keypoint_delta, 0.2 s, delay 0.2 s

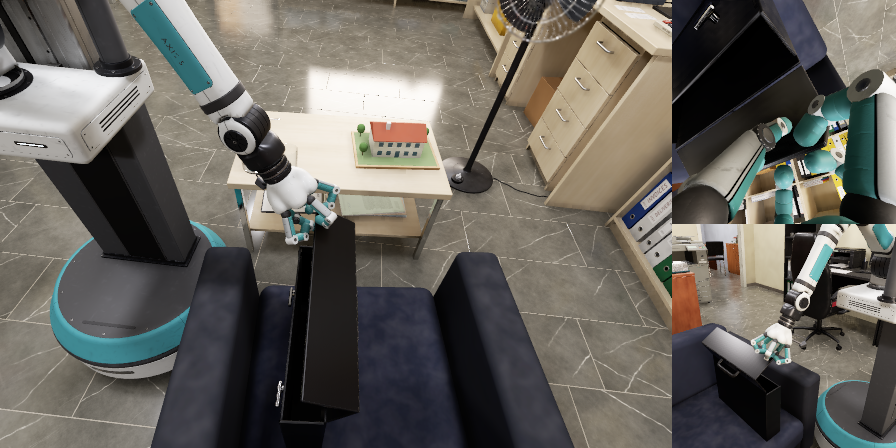R -1 549 468, 52 85 -12, 85 -52 -2, 20, tips 0 0 146, 26 -8 108, 16 22 108, -16 22 108, -25 -8 108. Camera 1312, 5 75 66, 100 -7 0

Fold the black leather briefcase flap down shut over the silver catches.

R465520507516493488519481488t500500500i500500500m501499503r500500501l500500501
